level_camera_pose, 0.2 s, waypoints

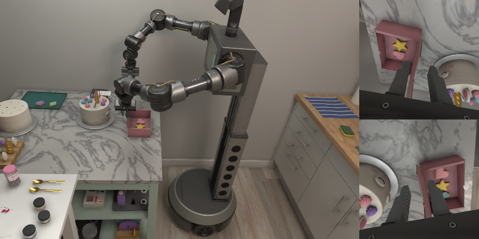R -239 897 1584, 1 99 -12, 100 0 8, 30. L -213 898 1254, -3 90 44, -100 1 -8, 30. Base. Camera 1953, 6 59 81, 99 -10 0
R440724646501599488600500508030 L447725563497590544400501492030 B500500500

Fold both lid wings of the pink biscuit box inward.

R440734646501599488600500505027 L447734567497590544400500494028
